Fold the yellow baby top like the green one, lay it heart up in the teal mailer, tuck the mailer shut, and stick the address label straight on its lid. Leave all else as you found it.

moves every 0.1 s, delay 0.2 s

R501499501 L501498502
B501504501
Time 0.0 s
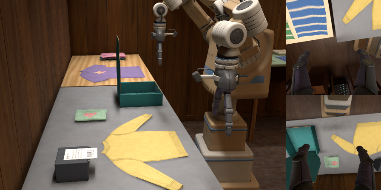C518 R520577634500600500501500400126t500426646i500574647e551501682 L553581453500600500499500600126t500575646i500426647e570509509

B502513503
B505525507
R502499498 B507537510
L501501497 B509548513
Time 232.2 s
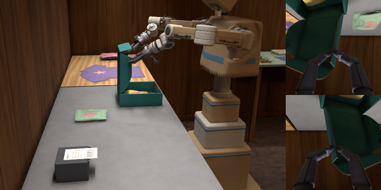C518 R475588729430553452545480413000t500495645i500509646e541552816 L484587669420553528480520404000t500507645i500493646e570543602

R503499493497505500500 L500498508503495501500
R503499495 Li500517491
R503499497499500500500 L501498504
hold
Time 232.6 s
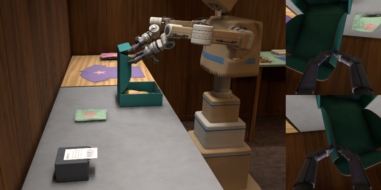C518 R475588727426551457535475410000t500494645i500509646e539552811 L483587671417551522490525404000t500507645i500492647e567543606

hold
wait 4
R504501497 L503500503
R506502496500499501500 L506502504501501501500
R508503496499499502500 L507503504501501502500
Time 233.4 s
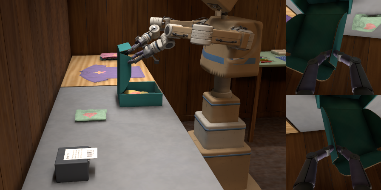C518 R475588726425551457534474410000t500494645i500509646e539552811 L483587672417551522490525404000t500507645i500492647e567543606

R509504497499499502500 L508503504501501502500
R510504498499499502500 L509504504501501502500
R511504499499498502500t500510496i500482490 L510504504501501502500
R512505499499498502500 L511504504501502502500t500490496i500518490e502503496
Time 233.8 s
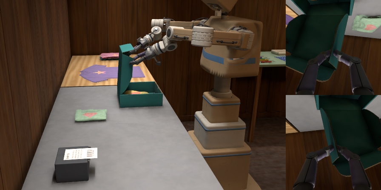C518 R478589726424549456535474410000t500495645i500509646e539554812 L485589672416549523489526404000t500507645i500492647e567544605

R513505500 L512504504501502502500e503504495
R513506500499498501500 L512504504501502502500
R512506500498498502500 L512505504501502502500
R512507500498498502500 L512506504501502503500
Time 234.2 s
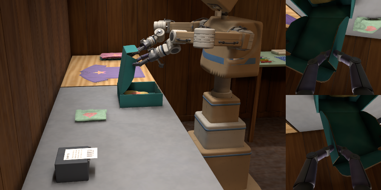C518 R482591726423546455537474411000t500495645i500509646e540557814 L490591673414546524487527405000t500507645i500492647e569546603

R512507499499499502500 L511506504500501503500
R511507499500499503500i500480489 L510506504500501502500
R511507499499499503500 L510506504500501502500
R510507500 L509506504500501503500
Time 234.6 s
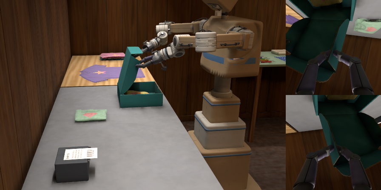C518 R487593727422542453539473412000t500495645i500510646e542560818 L495593673413542525486527405000t500506645i500492647e570550601

R509506499500499501500 L508505504i500519489
R507505499500499502500 L507504503501501501500
R507505499 L506504502501501501500
L504502502500501501500
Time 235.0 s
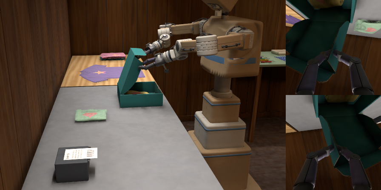C518 R490596727421539453539474412000t500495645i500509646e544564820 L498596674411539525485527405000t500506645i500492647e571553599

hold
hold
hold
Rt500509497
hold
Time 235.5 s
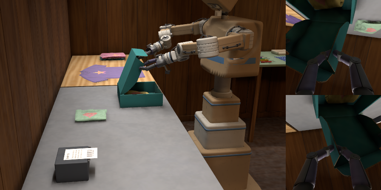C518 R491596727420538453540474412000t500495645i500510646e544566821 L499596674411538525484527405000t500506645i500491647e572555598

hold
R504503499500498500500e501500501 L503502503500502500500
R506505499 L506504504500502501500
R508507499499498501500 L508506504
R508507499 L507506504500502501500
R509508500499498501500 L508507504500502502500t500492496i500520488
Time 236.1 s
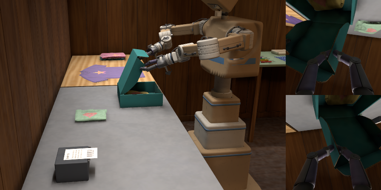C518 R492597728421537452541474413000t500495645i500510646e545566822 L500598674411537526483527405000t500506645i500491647e573557598

R510509499499498502500 L509509504501502502500
R511511499499498502500 L510510504501502502500e502514500
R510511500499498502500 L510510503500502502500e503514500
R510512500499498503500 L510511503500502503500e503519502
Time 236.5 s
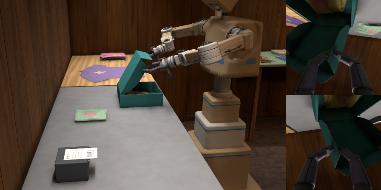C518 R496601728420534450542473414000t500495645i500510646e547571824 L503601675410534528481527406000t500507644i500492647e574562596

R510512500500498503500 L510512502500502503500e503522503
R509512500500498503500 L509512502500502503500
R508512500499498503500e505515497 L508511503500502503500
R508512500499498503500t500509496i500479488 L508511503499502504500
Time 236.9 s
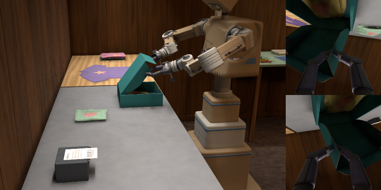C518 R499605729420532449545474414000t500495645i500510646e551578825 L507605675410532529479527406000t500507644i500492646e576569597

R508511500499499503500 L508510502499501504500
R507511500500499503500 L507510502500501503500
R506510500500499503500 L506509503500501503500
R506508499499499503500 L505507503500501503500
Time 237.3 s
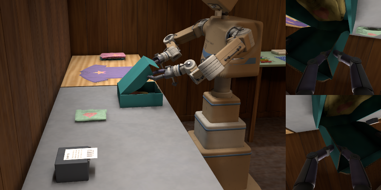C518 R502609729420528447547474416000t500495645i500510646e553585824 L510610675409528530477525406000t500507644i500492646e577578598

R505507499 L504506502
R503504499500500502500 L503503502500501502500
L502501502
hold
